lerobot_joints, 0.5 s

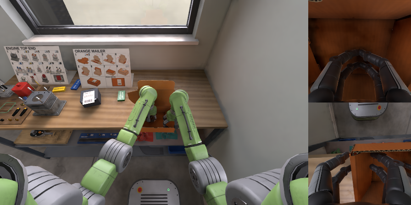R joints -12 -26 80 52 50 -134 -27, 458 -115 891, 1 0 -100, 2 100 0, 48, tips 18 -31 146, 18 34 146, -18 34 146, -18 -23 146. L joints -21 -3 64 40 43 -124 -27, 514 29 866, 2 -1 -100, 3 100 -1, 0, tips 19 3 145, 18 -6 145, -18 -5 145, -18 4 145. Torso joints 725. Base. Head 0 52. Camera 103 1 1566, 62 0 -79, 0 -100 0
{"right_j1.pos": -12.1, "right_j2.pos": -26.0, "right_j3.pos": 80.1, "right_j4.pos": 52.2, "right_j5.pos": 50.1, "right_j6.pos": -134.3, "right_j7.pos": -26.8, "right_grip.pos": 38, "right_thumb_x.pos": 18.5, "right_thumb_y.pos": -30.5, "right_thumb_z.pos": 146.2, "right_index_x.pos": 18.4, "right_index_y.pos": 33.6, "right_index_z.pos": 146.3, "right_middle_x.pos": -18.4, "right_middle_y.pos": 33.6, "right_middle_z.pos": 146.4, "right_ring_x.pos": -18.4, "right_ring_y.pos": -22.6, "right_ring_z.pos": 146.0, "left_j1.pos": -21.2, "left_j2.pos": -2.9, "left_j3.pos": 63.7, "left_j4.pos": 40.2, "left_j5.pos": 43.4, "left_j6.pos": -124.4, "left_j7.pos": -26.9, "left_grip.pos": 0, "left_thumb_x.pos": 18.8, "left_thumb_y.pos": 3.0, "left_thumb_z.pos": 144.6, "left_index_x.pos": 18.4, "left_index_y.pos": -5.8, "left_index_z.pos": 144.8, "left_middle_x.pos": -18.4, "left_middle_y.pos": -4.6, "left_middle_z.pos": 145.4, "left_ring_x.pos": -18.4, "left_ring_y.pos": 4.3, "left_ring_z.pos": 145.4, "t1.pos": 725.4, "forward.pos": 0.0, "left.pos": 0.0, "turn_left.pos": 0.0, "pan.pos": -0.1, "tilt.pos": 51.9}

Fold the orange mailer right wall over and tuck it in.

{"right_j1.pos": -10.9, "right_j2.pos": -25.7, "right_j3.pos": 78.7, "right_j4.pos": 52.6, "right_j5.pos": 49.3, "right_j6.pos": -133.3, "right_j7.pos": -28.7, "right_grip.pos": 20, "right_thumb_x.pos": 18.5, "right_thumb_y.pos": -19.5, "right_thumb_z.pos": 145.3, "right_index_x.pos": 18.4, "right_index_y.pos": 19.4, "right_index_z.pos": 144.6, "right_middle_x.pos": -18.4, "right_middle_y.pos": 18.9, "right_middle_z.pos": 144.7, "right_ring_x.pos": -18.4, "right_ring_y.pos": -11.0, "right_ring_z.pos": 143.5, "left_j1.pos": -21.2, "left_j2.pos": -3.0, "left_j3.pos": 61.8, "left_j4.pos": 40.5, "left_j5.pos": 42.4, "left_j6.pos": -122.2, "left_j7.pos": -28.1, "left_grip.pos": 0, "left_thumb_x.pos": 17.9, "left_thumb_y.pos": -27.9, "left_thumb_z.pos": 122.6, "left_index_x.pos": 18.4, "left_index_y.pos": 37.5, "left_index_z.pos": 109.3, "left_middle_x.pos": -18.4, "left_middle_y.pos": 39.4, "left_middle_z.pos": 108.4, "left_ring_x.pos": -18.4, "left_ring_y.pos": -40.7, "left_ring_z.pos": 107.0, "t1.pos": 724.3, "forward.pos": 0.0, "left.pos": -0.1, "turn_left.pos": 0.0, "pan.pos": -0.1, "tilt.pos": 51.9}
